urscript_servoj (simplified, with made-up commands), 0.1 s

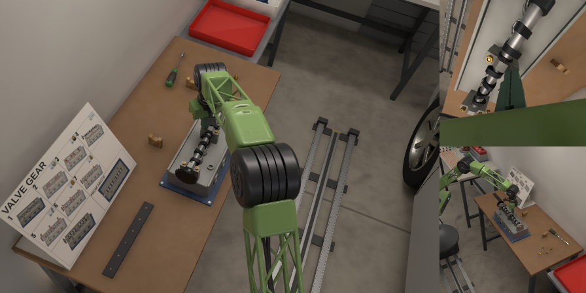R joints 18 45 69 0 66 167, 971 -302 145, 0 0 -100, 10 100 0, 0. Torso joints 548. Base. Camera 287 197 1205, 45 -38 -81, -53 -84 11
servoj([0.3210, 0.7860, 1.2096, 0.0048, 1.1442, 2.9171])
rq_move(255)
set_torso([0.548])
set_base([0.000, 0.000, 0.0000])

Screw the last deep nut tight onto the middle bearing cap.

servoj([0.3219, 0.7843, 1.2056, 0.0047, 1.1502, 2.8379])
set_base([0.000, 0.000, -0.0001])
